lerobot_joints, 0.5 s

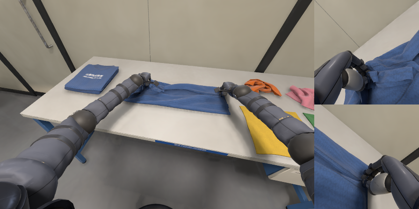R joints 69 26 -74 45 -140 29 -141, 817 -255 834, 34 0 -94, 94 1 34, 0, tips 14 46 121, 22 55 125, 4 56 125, -12 51 121, -28 53 110. L joints 58 22 -52 55 20 -38 38, 806 222 845, 39 0 -92, -92 -1 -39, 0, tips 15 -44 122, 20 -57 126, 4 -55 125, -13 -51 122, -27 -53 109. Torso joints 642. Base. Head 12 45. Camera 130 17 1356, 69 15 -71, 21 -98 0
{"right_j1.pos": 68.8, "right_j2.pos": 25.6, "right_j3.pos": -74.4, "right_j4.pos": 45.2, "right_j5.pos": -139.8, "right_j6.pos": 29.1, "right_j7.pos": -141.5, "right_grip.pos": 0, "right_thumb_x.pos": 13.6, "right_thumb_y.pos": 46.2, "right_thumb_z.pos": 121.5, "right_index_x.pos": 22.1, "right_index_y.pos": 54.8, "right_index_z.pos": 124.8, "right_middle_x.pos": 3.6, "right_middle_y.pos": 56.0, "right_middle_z.pos": 124.7, "right_ring_x.pos": -12.2, "right_ring_y.pos": 51.2, "right_ring_z.pos": 121.4, "right_little_x.pos": -27.9, "right_little_y.pos": 53.2, "right_little_z.pos": 109.5, "left_j1.pos": 58.2, "left_j2.pos": 22.5, "left_j3.pos": -51.6, "left_j4.pos": 55.0, "left_j5.pos": 20.0, "left_j6.pos": -38.2, "left_j7.pos": 38.1, "left_grip.pos": 0, "left_thumb_x.pos": 14.5, "left_thumb_y.pos": -44.3, "left_thumb_z.pos": 121.8, "left_index_x.pos": 20.0, "left_index_y.pos": -56.9, "left_index_z.pos": 125.6, "left_middle_x.pos": 3.7, "left_middle_y.pos": -54.8, "left_middle_z.pos": 124.5, "left_ring_x.pos": -12.6, "left_ring_y.pos": -51.1, "left_ring_z.pos": 122.0, "left_little_x.pos": -27.5, "left_little_y.pos": -53.2, "left_little_z.pos": 109.4, "t1.pos": 642.1, "forward.pos": 0.0, "left.pos": 0.0, "turn_left.pos": 0.0, "pan.pos": 12.0, "tilt.pos": 44.9}

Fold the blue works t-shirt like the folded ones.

{"right_j1.pos": 69.0, "right_j2.pos": 25.2, "right_j3.pos": -74.2, "right_j4.pos": 44.6, "right_j5.pos": -140.6, "right_j6.pos": 28.6, "right_j7.pos": -140.9, "right_grip.pos": 18, "right_thumb_x.pos": 15.6, "right_thumb_y.pos": 30.2, "right_thumb_z.pos": 124.1, "right_index_x.pos": 20.9, "right_index_y.pos": 63.3, "right_index_z.pos": 125.3, "right_middle_x.pos": 4.1, "right_middle_y.pos": 63.3, "right_middle_z.pos": 125.1, "right_ring_x.pos": -12.2, "right_ring_y.pos": 63.5, "right_ring_z.pos": 121.4, "right_little_x.pos": -27.9, "right_little_y.pos": 64.9, "right_little_z.pos": 109.5, "left_j1.pos": 59.0, "left_j2.pos": 21.5, "left_j3.pos": -51.6, "left_j4.pos": 52.9, "left_j5.pos": 20.0, "left_j6.pos": -37.1, "left_j7.pos": 37.6, "left_grip.pos": 18, "left_thumb_x.pos": 15.1, "left_thumb_y.pos": -29.7, "left_thumb_z.pos": 124.7, "left_index_x.pos": 21.1, "left_index_y.pos": -62.9, "left_index_z.pos": 125.5, "left_middle_x.pos": 4.2, "left_middle_y.pos": -63.2, "left_middle_z.pos": 125.3, "left_ring_x.pos": -12.6, "left_ring_y.pos": -63.6, "left_ring_z.pos": 121.5, "left_little_x.pos": -27.5, "left_little_y.pos": -64.9, "left_little_z.pos": 109.4, "t1.pos": 642.1, "forward.pos": -0.1, "left.pos": 0.0, "turn_left.pos": 0.0, "pan.pos": 12.1, "tilt.pos": 44.9}
